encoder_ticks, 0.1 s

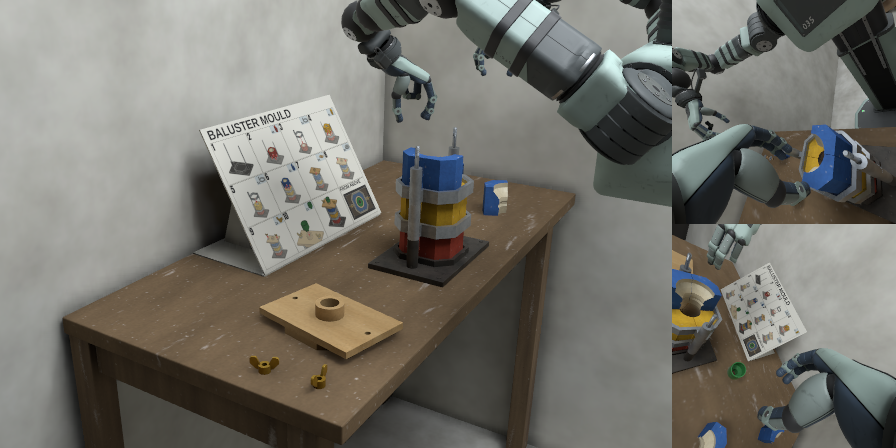R joints 149 71 67 120 76 -13 -57, 434 -294 342, 1 0 -100, 94 34 1, 41, tips 13 12 104, 20 66 105, 5 66 105, -8 34 55. L joints 127 11 44 75 1 -72 -103, 483 4 297, 1 -6 -100, 60 80 -4, 40, tips 13 -13 105, 20 -66 106, 6 -66 106, -8 -34 55. Torso joints 751. Base. Camera -103 1221 598, 49 -79 -36, -85 -53 0
3741,2857,2806,3411,2914,1895,1395,41,13,12,104,20,66,105,5,66,105,-8,34,55,3497,2177,2544,2903,2058,1230,876,40,13,-13,105,20,-66,106,6,-66,106,-8,-34,55,751,0,0,2048

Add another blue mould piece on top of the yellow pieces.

3741,2855,2807,3409,2914,1894,1396,42,13,12,104,20,66,105,5,67,105,-8,34,55,3574,2273,2618,2981,2214,1302,946,40,13,-13,105,20,-66,106,6,-66,106,-8,-34,55,750,0,0,2048
